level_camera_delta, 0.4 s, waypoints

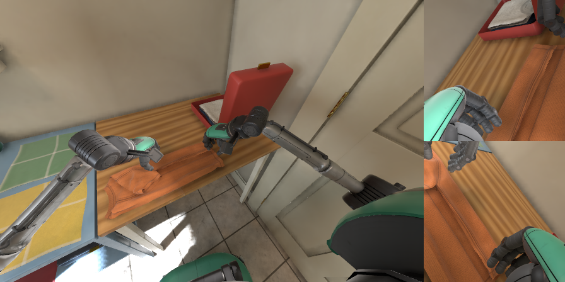R 26 406 352, -1 100 8, -81 -6 59, 27, tips 15 25 124, 21 68 125, 4 68 125, -12 69 122, -27 71 110. L -182 400 283, 1 100 4, -9 4 -99, 28, tips 15 -25 124, 21 -68 125, 4 -68 125, -13 -69 122, -27 -71 110. Base. Head -17 38. Camera 1280, 3 71 70, 100 -4 0

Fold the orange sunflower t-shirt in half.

R507506497510459493500t500500500i500500500m500500500r500500500l500499500 L559503570500553500501t500499500i500500500m500500500r500500500l500500500 B500500500 E501500
